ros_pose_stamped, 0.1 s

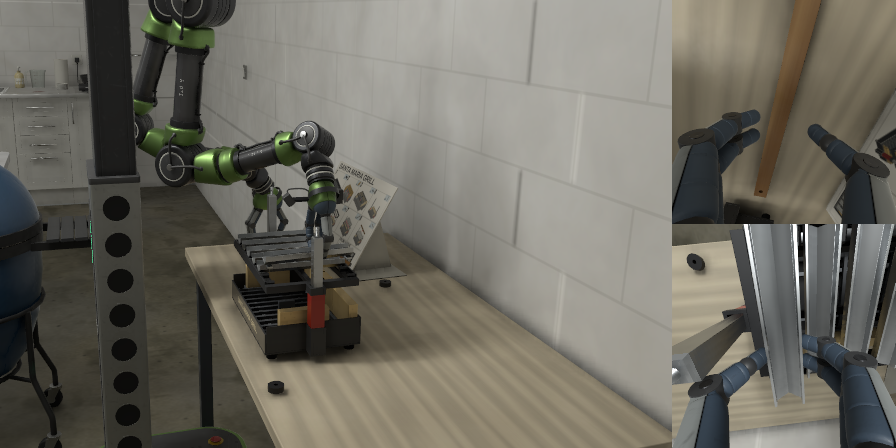R 290 -459 233, 0 6 -100, 1 100 6, 31, tips 0 -24 144, 12 24 147, -12 24 146. L 321 154 83, -4 0 -100, 98 18 -4, 52, tips 0 35 145, 12 -34 146, -12 -34 147. Base. Camera -205 -1979 728, 32 91 -26, 95 -32 2
right_pose: {position: {x: 0.2897, y: -0.4589, z: 0.2329}, orientation: {x: 0.005, y: 1.000, z: 0.028, w: 0.001}}
right_gripper: {position: 0.0313}
right_thumb: {thumb_x: 0.0000, thumb_y: -0.0240, thumb_z: 0.1443}
right_index: {index_x: 0.0115, index_y: 0.0243, index_z: 0.1466}
right_middle: {middle_x: -0.0115, middle_y: 0.0244, middle_z: 0.1461}
left_pose: {position: {x: 0.3205, y: 0.1542, z: 0.0828}, orientation: {x: -0.641, y: -0.767, z: 0.011, w: 0.015}}
left_gripper: {position: 0.0521}
left_thumb: {thumb_x: 0.0000, thumb_y: 0.0352, thumb_z: 0.1455}
left_index: {index_x: 0.0115, index_y: -0.0339, index_z: 0.1464}
left_middle: {middle_x: -0.0115, middle_y: -0.0340, middle_z: 0.1466}
base: {forward: 0.0000, left: 0.0000, turn_left: 0.000}

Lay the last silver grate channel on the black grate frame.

right_pose: {position: {x: 0.2896, y: -0.4591, z: 0.2335}, orientation: {x: 0.005, y: 1.000, z: 0.028, w: 0.001}}
right_gripper: {position: 0.0166}
right_thumb: {thumb_x: 0.0000, thumb_y: 0.0048, thumb_z: 0.1317}
right_index: {index_x: 0.0115, index_y: -0.0046, index_z: 0.1346}
right_middle: {middle_x: -0.0115, middle_y: -0.0022, middle_z: 0.1353}
left_pose: {position: {x: 0.3149, y: 0.1451, z: 0.0588}, orientation: {x: -0.691, y: -0.722, z: 0.008, w: 0.009}}
left_gripper: {position: 0.0522}
left_thumb: {thumb_x: 0.0000, thumb_y: 0.0348, thumb_z: 0.1455}
left_index: {index_x: 0.0115, index_y: -0.0342, index_z: 0.1463}
left_middle: {middle_x: -0.0115, middle_y: -0.0341, middle_z: 0.1465}
base: {forward: 0.0001, left: 0.0000, turn_left: 0.000}
